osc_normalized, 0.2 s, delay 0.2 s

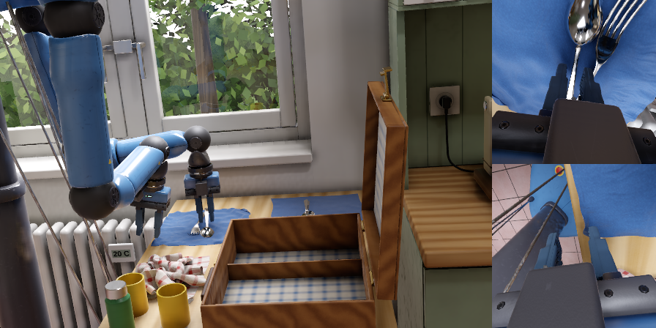R 226 17 40, -17 11 -98, 82 -53 -21, 37. L 403 44 26, 0 0 -100, -91 42 0, 20. Base. Camera -185 -1514 659, 41 87 -28, 89 -45 -10

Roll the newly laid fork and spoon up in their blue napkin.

[0.000, 0.000, 0.000, 0.000, 0.000, 0.000, 0.22, -0.002, 0.001, -0.009, 0.000, 0.000, 0.000, 0.58, 0.000, 0.000, 0.000]
